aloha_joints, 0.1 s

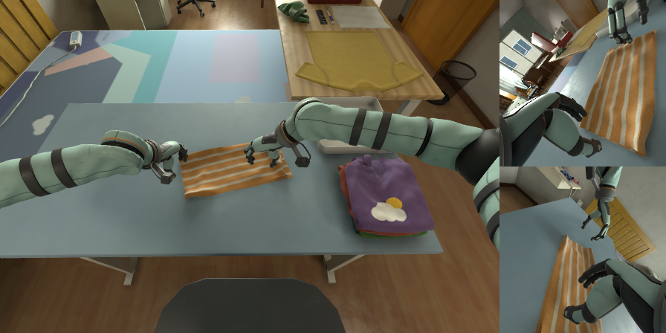R joints 69 44 -73 95 96 -51 -2, 478 -33 861, 0 0 -100, 25 97 0, 44, tips 13 11 104, 18 67 105, 3 68 105. L joints 47 65 -59 119 55 -68 74, 466 198 859, 0 0 -100, -95 31 0, 44, tips 13 -11 105, 18 -67 105, 3 -68 105. Torso joints 258. Base. Head 0 50. Camera 126 1 1372, 55 0 -83, 0 -100 0
[0.825, 1.136, -1.033, 2.084, 0.965, -1.180, 1.289, 0.54, 0.013, -0.011, 0.105, 0.018, -0.067, 0.105, 0.003, -0.068, 0.105, 1.199, 0.773, -1.279, 1.661, 1.673, -0.886, -0.035, 0.54, 0.013, 0.011, 0.104, 0.018, 0.067, 0.105, 0.003, 0.068, 0.105, 0.258, 0.000, 0.000, 0.000, 0.001, 0.874]

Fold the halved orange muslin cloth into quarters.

[0.860, 1.167, -1.051, 2.020, 1.049, -1.027, 1.044, 0.55, 0.013, -0.011, 0.105, 0.018, -0.068, 0.105, 0.003, -0.068, 0.105, 1.223, 0.741, -1.308, 1.711, 1.488, -0.876, 0.254, 0.55, 0.013, 0.011, 0.104, 0.018, 0.068, 0.105, 0.003, 0.068, 0.105, 0.258, 0.000, 0.000, 0.000, 0.003, 0.871]
